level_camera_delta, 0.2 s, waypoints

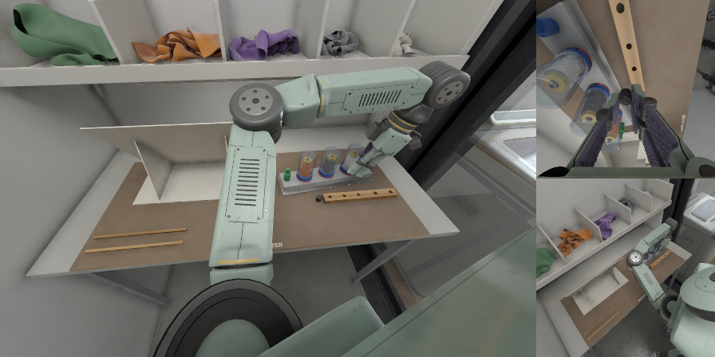R 264 368 388, -29 96 4, -16 -1 -99, 16. Base. Head -24 47. Camera 1308, 0 73 68, 100 0 0

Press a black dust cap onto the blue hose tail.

R546496522501519499493 B500500500
